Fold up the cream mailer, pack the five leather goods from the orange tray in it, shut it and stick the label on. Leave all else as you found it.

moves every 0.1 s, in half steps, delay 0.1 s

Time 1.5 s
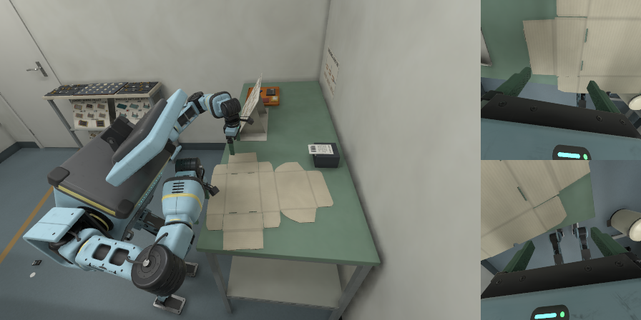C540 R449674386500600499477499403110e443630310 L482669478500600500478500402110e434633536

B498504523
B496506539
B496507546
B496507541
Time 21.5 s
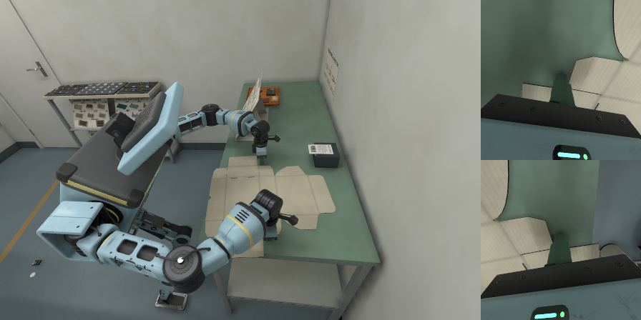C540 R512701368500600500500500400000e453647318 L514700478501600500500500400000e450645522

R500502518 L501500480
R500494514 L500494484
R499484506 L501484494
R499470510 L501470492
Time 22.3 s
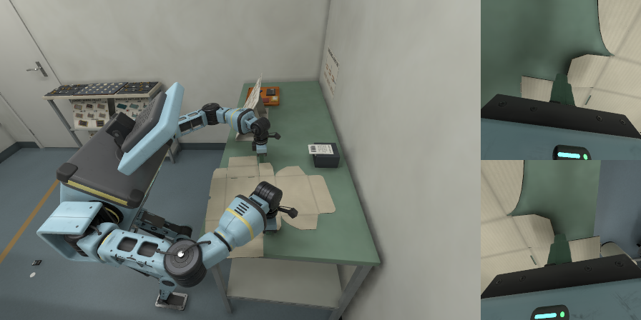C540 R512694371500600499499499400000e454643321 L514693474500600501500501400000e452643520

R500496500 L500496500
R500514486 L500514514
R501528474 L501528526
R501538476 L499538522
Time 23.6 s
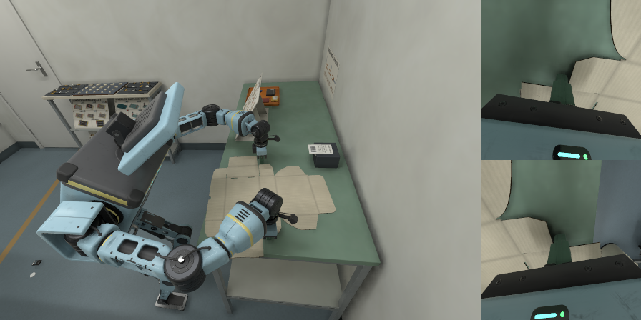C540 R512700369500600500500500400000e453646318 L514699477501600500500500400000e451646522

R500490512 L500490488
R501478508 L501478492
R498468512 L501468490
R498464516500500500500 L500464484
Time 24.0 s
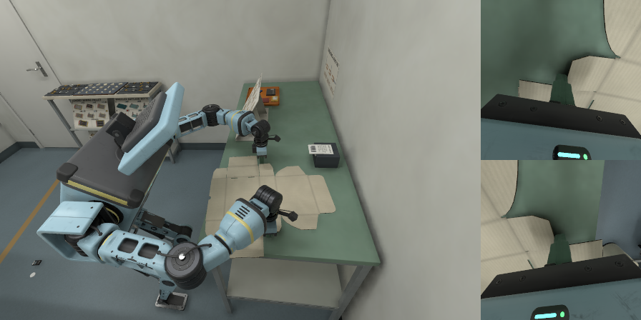C540 R512698370500600500499500400000e454645320 L514697475501600500500500400000e451645521

R499462522 L501462478
R500460528 L500460472
R499462538504500501500 L501460462496500499500
R499464550508500499500 L500464452492500501500
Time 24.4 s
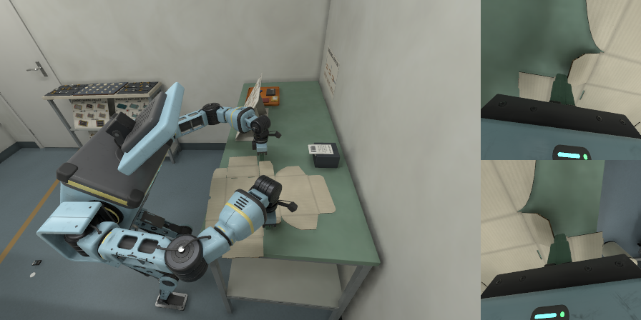C540 R512690375500600500499500400000e455641323 L514689471501600500500500400000e453642519

R500474563514500500500 L502472440488500500500e518486474
R499484568516500500500 L501482432486500500500
R499502568516500500500 L501500430484500500500
R502516565516500500500 L501518434484500500500
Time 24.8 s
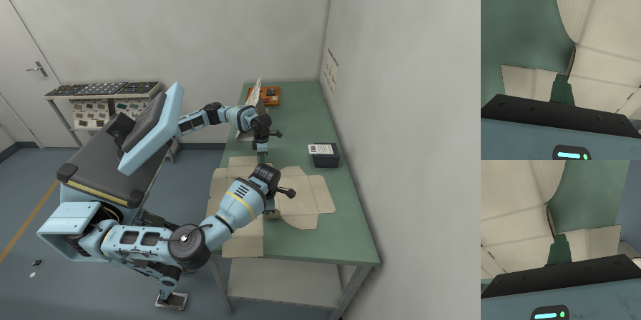C540 R512684386500600507499507400000e456639330 L514683460500600493500493400000e457639513

R501530555516500500500 L501530446484500500500
R500536546514500500500 L500536454484500500500
R501542538512500500500 L499542462488500500500
R502542533510500499500 L500544468490500499500
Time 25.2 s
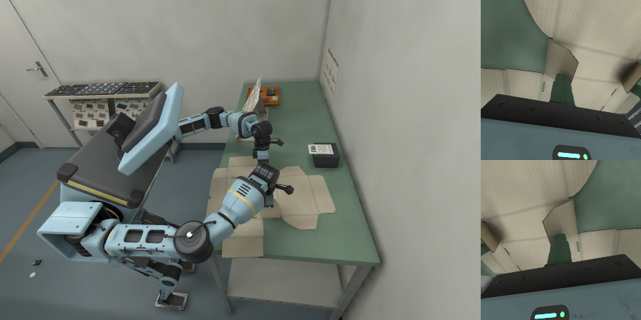C540 R512688399500598519499519402000e457644335 L514687447500598482500482402000e459644510

R501538520 L501540480494500499500
R500532512 L500532488
R499524506 L501522494
R500514502 L501514496
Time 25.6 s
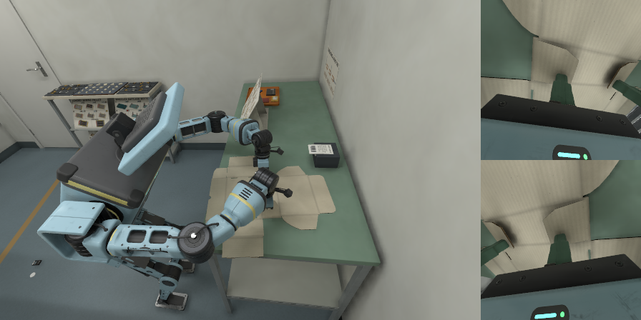C540 R512697405500597524499524403000e457649338 L514695441500597476500476403000e459649508

L500508498
R500508502
hold
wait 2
R497464496496500501500 L499464504504500501500
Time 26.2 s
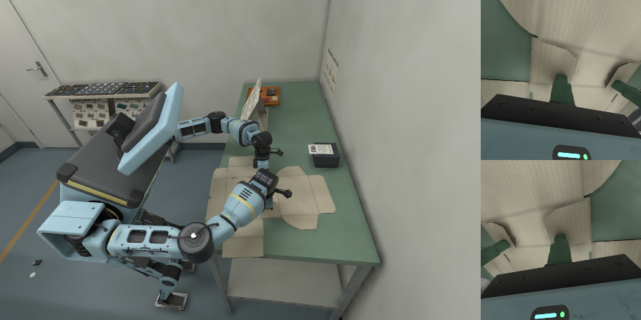C540 R512698405501597524499524403000e457650338 L514697440501597476500476403000e459649508

R491422489492500501500 L494422511508500501500
R476408471488500498500 L476408529512500500500e494446513
R456430454486500500500 L456430547514500500500e479454536
R440464438488500500500 L438464560512500502500
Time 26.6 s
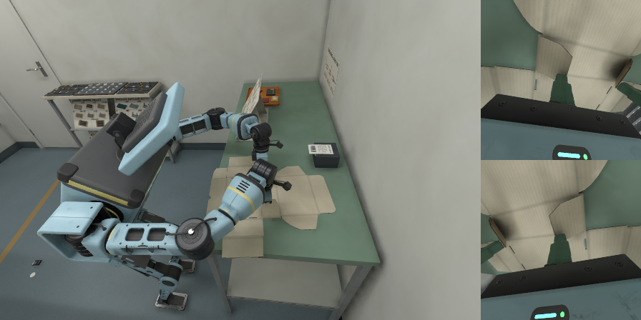C540 R511688403501598520499520402000e457642336 L513686442500598480500480402000e459642509

R429492430490500501500 L426492569510500501500
R421508425490500503500 L420506572510500501500
R419510425490500503500 L420508572510500501500
R419510425488500500500e468496419 L420510572512500502500
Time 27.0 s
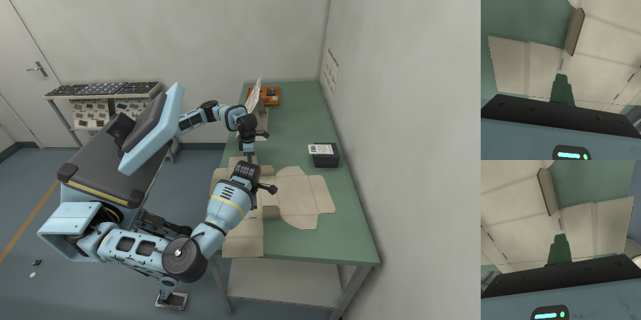C540 R495681388501599511499511401000e453640318 L497680458501599490500490401000e449639523

R421512427488500500500e466494425 L418510572512500502500
R418518431490500503500 L416516568510500501500
R417528439490500503500 L418526558510500501500
R421550459 L420548538e436510542
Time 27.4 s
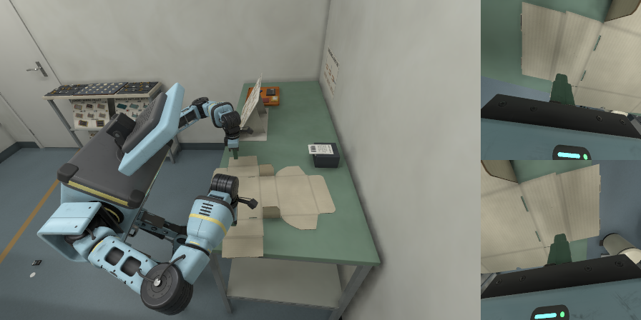C540 R477684373501600503499503400000e445640302 L479682473501600497500497400000e435641537

R428568480 L427566517e445514533
R448572493 L449570505e463518521
R472564498 L472562500
R488542500 L488542498
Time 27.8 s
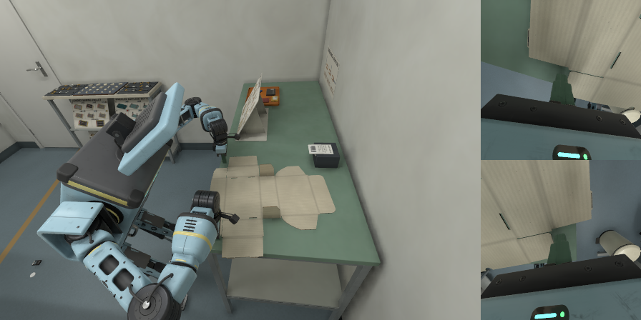C540 R462696367501600500499500400000e440646294 L465695479501600500500500400000e424644544

R496520499 L496518499
L500508500
hold
hold
R499508508 L503506496500502502500
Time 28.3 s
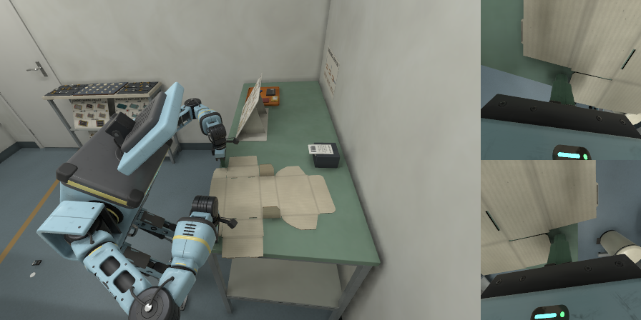C540 R461701368501600500499500400000e439649293 L463700479501600500500500400000e423645545

R498504514 L505504491
R497504524 L504504482
R499502524 L503502478
R500494516 L502494484498502500500
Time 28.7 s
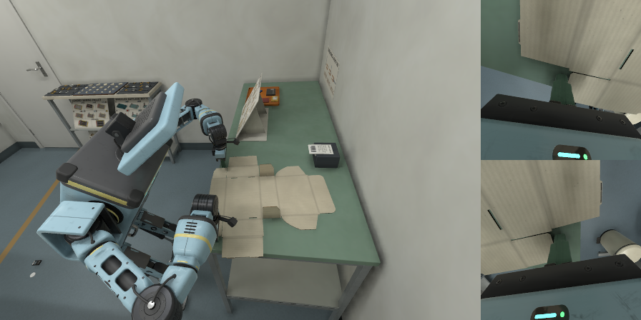C540 R461701370500600499499499400000e441649295 L464700477500600501499501400000e425645544

R501484510 L503484490
R500470512 L502472488
R500462514 L500464486
R500462516 L500464484
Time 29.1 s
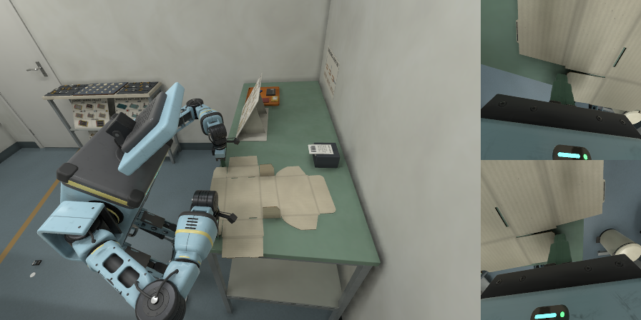C540 R461697371500600499499499400000e442647297 L464697476500600501499501400000e427645543

R500466518 L502468482
R500480512 L502480488
R502496502 L500496498
R502514488 L500514512
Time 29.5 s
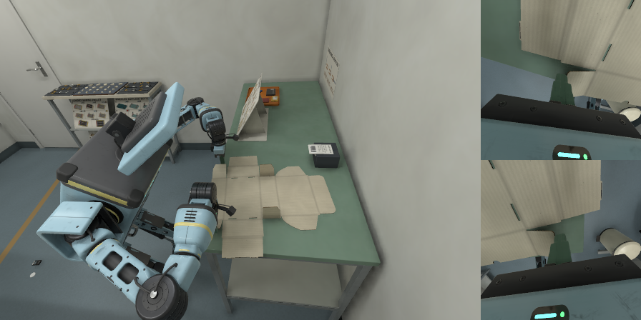C540 R461691373500600499499499400000e444644299 L464690474500600501499501400000e429643542

R501528476 L501528524
R501538478 L499538522
R500540488 L501538510
R500528498 L502526500
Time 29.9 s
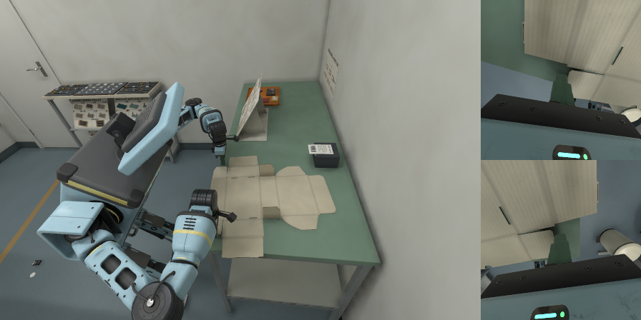C540 R461695370500600500499500400000e441647295 L464694477500600500498500400000e424645544

R501512504 L501510496
hold
R500500502 L500500498
hold
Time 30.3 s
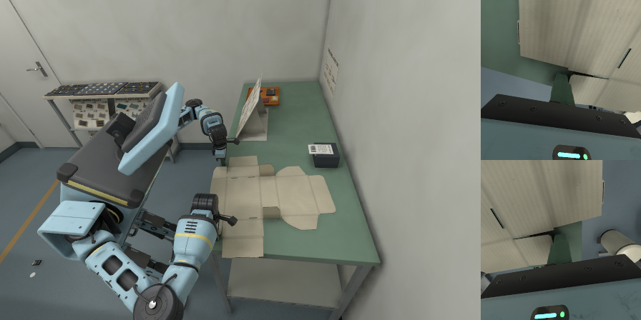C540 R461700370500600500499500400000e441649295 L464699477500600500498500400000e425646544

hold
R499500504 L501502496
R499498510 L501500490
R499490510e507488509 L501490490e511490495
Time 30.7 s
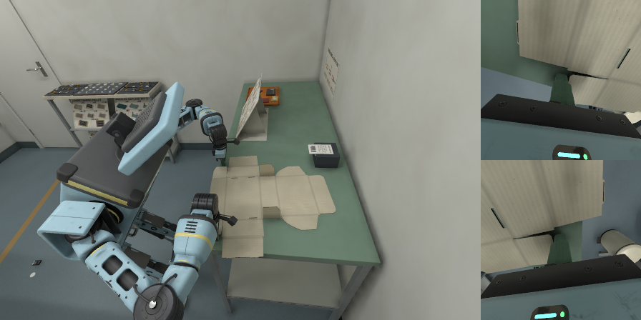C540 R461700370500600500499500400000e441649295 L464699477500600500498500400000e425646544

R501480508 L501478492
R500470512 L500470488
R500466516 L500466484
R499464524 L501464478
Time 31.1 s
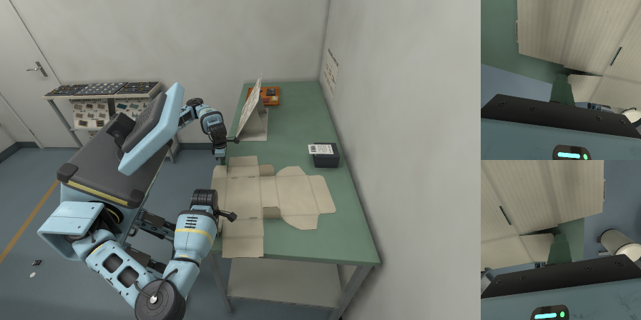C540 R461697371500600500499500400000e442646297 L464696475500600500499500400000e427644543

R500462530 L500462470
R498464542506500501500 L500464458494500499500
R499468552510500499500 L499468447490500501500
R500478564514500500500 L500478437486502500500
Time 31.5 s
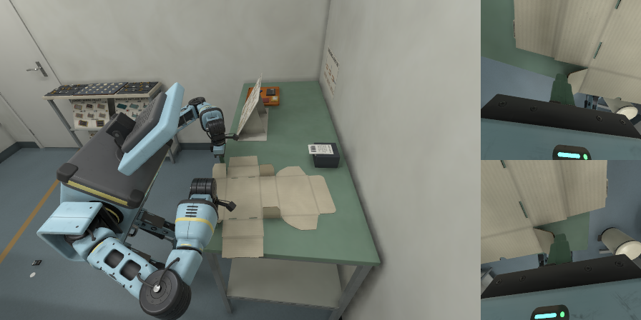C540 R461688378500600501499501400000e446642302 L464687469500600499499499400000e432641539

R501486571516500500500 L501486430486502500500e538492471
R499500568516500500500 L499500431484500500500e531500476
R500514563516500500500 L498514437484500500500e525508481
R501524555516500500500 L499524445484500500500
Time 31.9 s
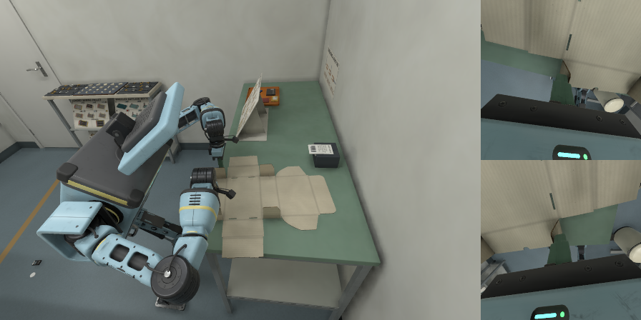C540 R461685392501599512498512401000e450643310 L464684454500599489498489401000e440640534

R502530547514500500500 L500532454484500500500
R501538536512500500500e503524510 L499538462488500500500
R500542530510500499500 L500540470492500501500
R499538520 L501538480494500499500
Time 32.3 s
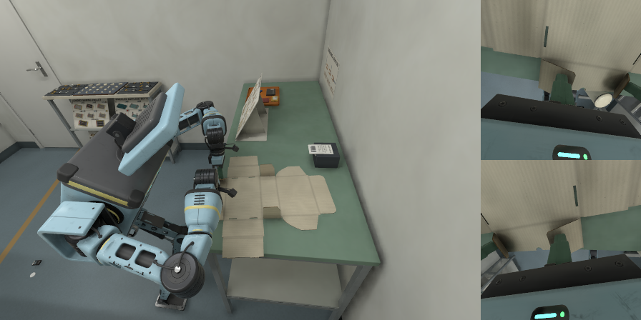C540 R461690402501598521499521402000e452649315 L464689445500598479498479402000e443645530

R500532512 L500532488
R499522506 L499522494
R500514502 L499512496
L500508498
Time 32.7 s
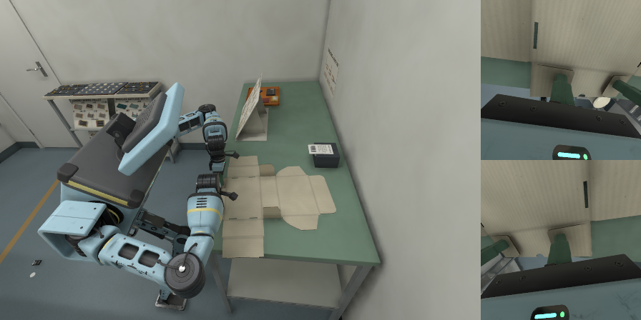C540 R461698406501597524499524403000e452653316 L464697441500597476498476403000e444648529

R500508502
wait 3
R499488496497514504540 L497482504499486504540
R497468492497530506540 L497458510501470508540
R497452490497536504540 L498442512501464508540
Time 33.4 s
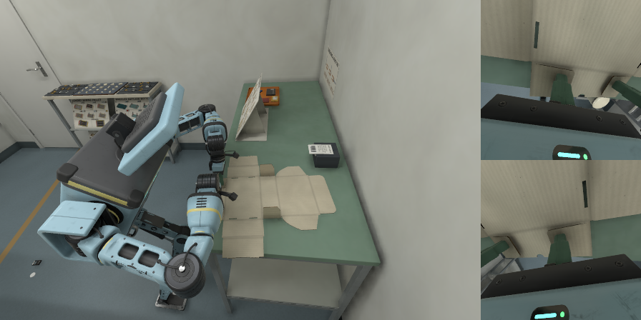C540 R461698406501597524497524403000e452652316 L463697441500597476500476403000e444648529

R495450489496536503538 L498440512501464506540e493464507
R493454489496536503500 L505448511501464508540
R491456489495536505500 L513454506501466508540
R487462488495536505500 L524462501503466508540
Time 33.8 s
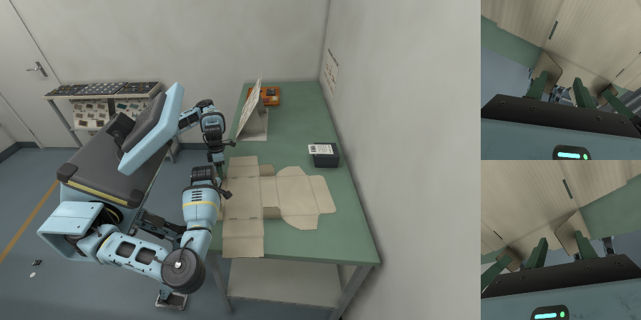C540 R460687403504598520468520408055e452645316 L463683444501597477530478407058e443641530

R481466487496536503500 L533470498503464508530
R475472489496536503500 L543480496501464506500
R471478488495536505500 L552488491501466506500
R463484487495536505500 L558492489501466508500
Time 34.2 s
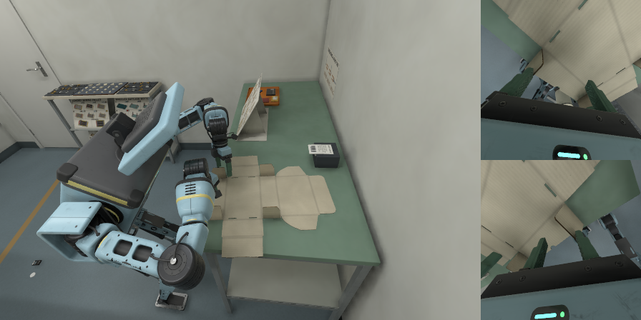C540 R457680401505599516446516418055e452640316 L469677444501598478552481417102e446638527

R459488487496536503500 L560494488501464508500e524488471
R455490488496534503500 L560494488501464506500
R453492488495534505500e498474500 L560494488501466506500
R453494488495536505500e498474500 L558498487501466506500
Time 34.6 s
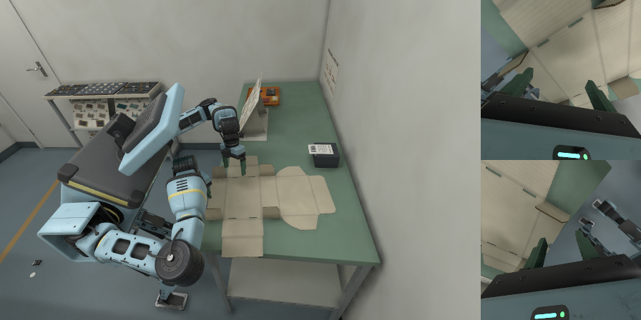C540 R447676398506599510423511437055e452636317 L483675441501598480576486436102e451636521

R455496488495536505500 L552504489501466506500
R461502489495536505500 L548514490501464506500
R469512488495536505500 L542526489503464506500
R477524489496536503500 L536536491501466506500
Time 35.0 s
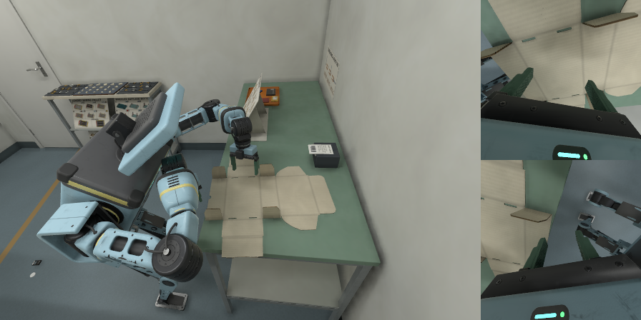C540 R438675395504600505408506461055e452631318 L495676438500598481591492459102e456636514

R485532488497536504500 L532544490501466506500
R491540491497536506500 L527552492501464506500
R497544490495534505500 L523552491501466506500
R499536492496526503500 L517540494501474504500
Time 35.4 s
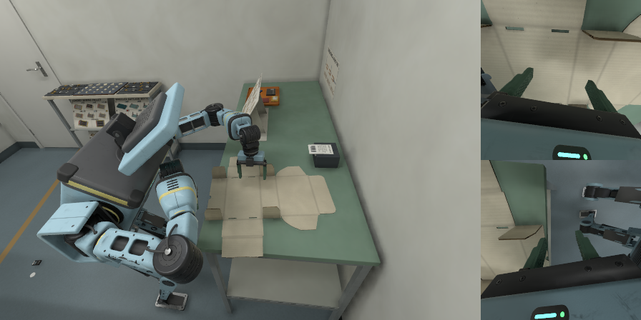C540 R434681393502600502401503484055e452633317 L501684436500598482598497481102e459639509

R501522496498516502500 L510526497500484502500
R500510498500508500500 L504512497500492500500
R500504500 L502504498
L500500500500500500500
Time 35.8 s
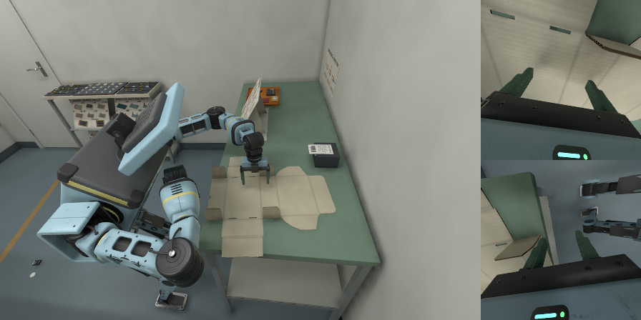C540 R434687392500600499400500501055e452636317 L504692435500598483600500498102e460642508

L500500500
hold
hold
R505516507500502500500 L497526504
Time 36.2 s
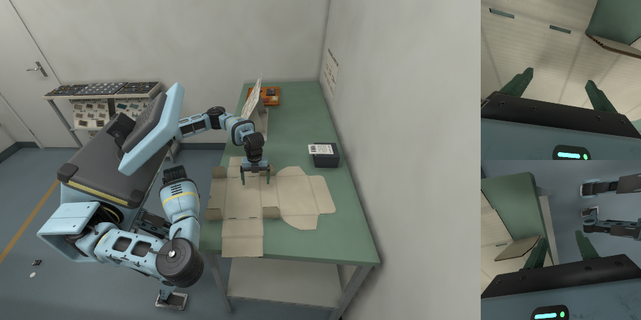C540 R434688392500600500400500501055e452636317 L504692435500599483600500498102e460642507

R508532515 L497548508500502502500
R513532512 L499548508
R516520504 L502532502e497508504
R518504498 L498528500500500500500
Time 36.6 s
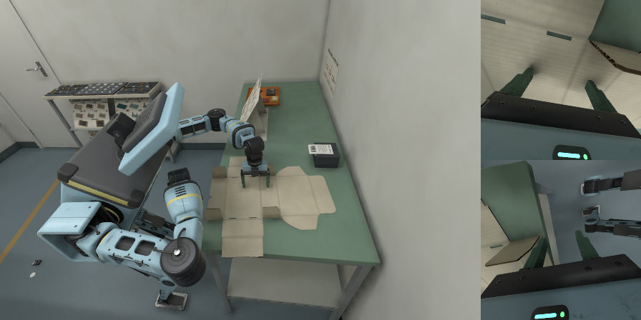C540 R436693394500600500400500502055e453639319 L504698436500598482600500497102e459646508

R522490499 L498532502
R522482499 L498534502
R520478501
R522474501501502496500
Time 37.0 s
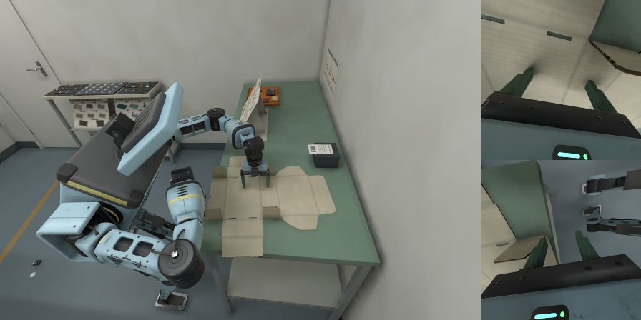C540 R439691394500600500400500502055e453639318 L504699436500598482600500497102e459645508

R528474500501502492500e496474499
R532474500500500488500e497470496
R536476501500500486500
R542478500500500486500
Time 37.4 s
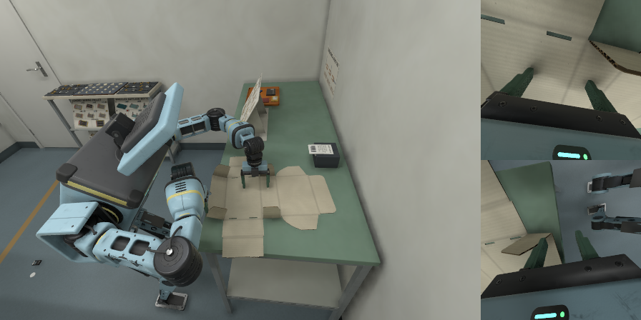C540 R444685393506600500400506503054e452634317 L504699436500598482600500498102e459645508

R546482500500500486500
R548488500500500486500
R548492500500500486500
R548498500500500486500
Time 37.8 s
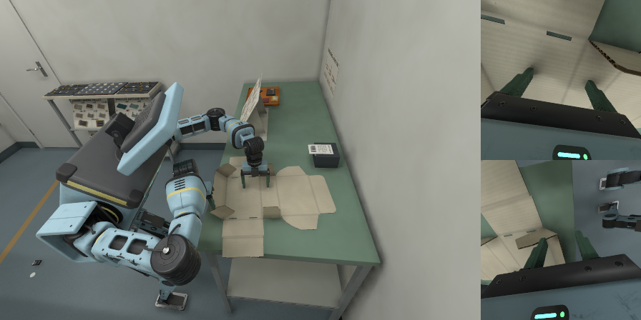C540 R451682393514599500401514502054e452632317 L504699436500598482600500498102e459645508

R544502500500500488500
R532504500499500492500
R520504501
R512504500500500498500
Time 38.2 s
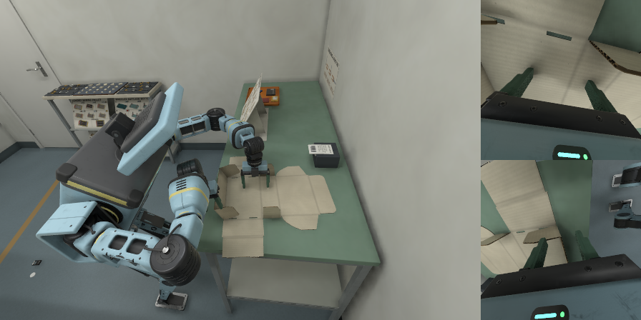C540 R460682393522598499403522502055e452631316 L504699436500598482600500498102e459645508

hold
hold
hold
R522504501501500492500
R538504499500500486500
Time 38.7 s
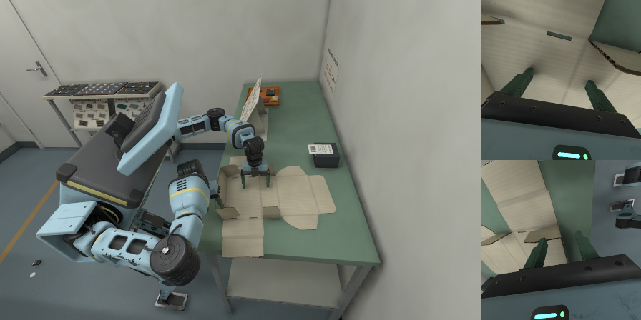C540 R460682393523597499403523502055e452631316 L504699436500598482600500498102e459645508

R551502499498500482500
R554500503500500482500
R541500528505500493500
R525504556509500507500e513502540
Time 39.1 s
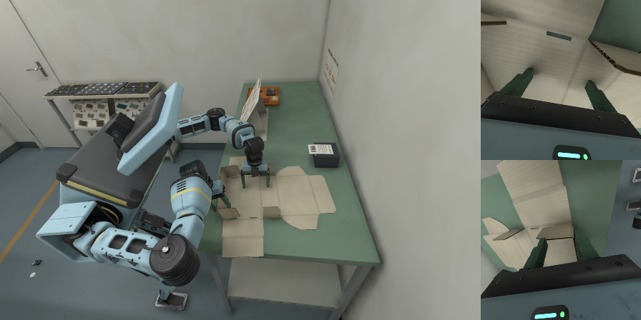C540 R469682393535594499406535502056e451631316 L504699436500598482600500498102e459645508

R516526581514500520500
R503502490498500498500 L504504501
hold
L500504498500500500500
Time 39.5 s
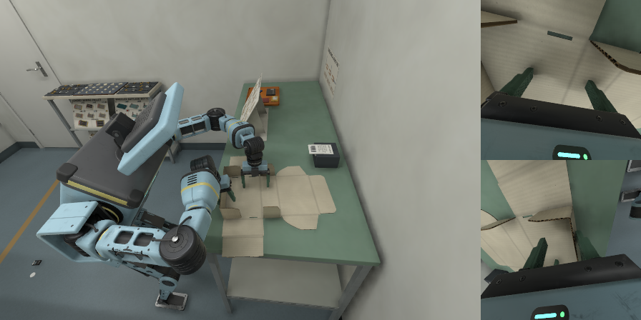C540 R472683400530595502405530503056e453632321 L505698436500598482600500498102e459645508

hold
hold
hold
hold
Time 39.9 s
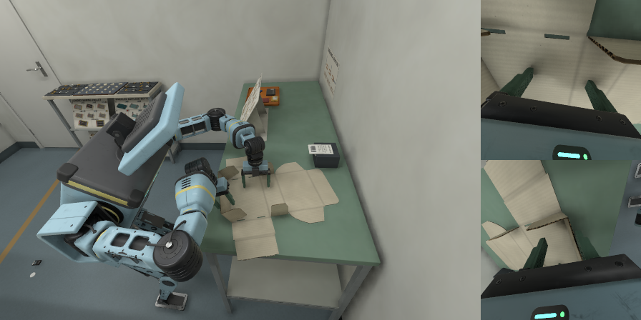C540 R472682396533594500406533503056e452631319 L505698436500598482600500498102e459645508

R480462499499500508500 L500496502
R456432498500500516500 L500488502
R428446495499500520500 L500480500
R404480491499500520500 L500478500
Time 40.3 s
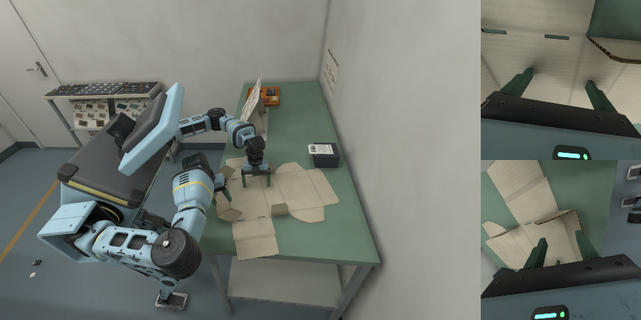C540 R467674396528596500404528503055e452627319 L505697436499598482600500498102e459644508

R396496490499500520500 L500480500
R399502489497500520500 L498484500
R411518490498500518500 L498496500
R432534493498500516500 L498506502
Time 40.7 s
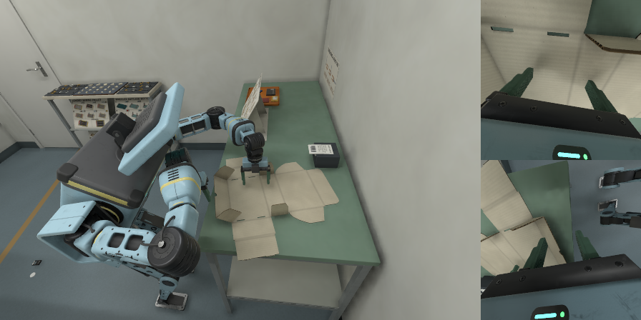C540 R446671395514599500401514503055e451625319 L505693436500598482600500498102e459642508

R468540496498500512500 L498510502
R498536498 L498508500
R506522499 L498506500
R504508501
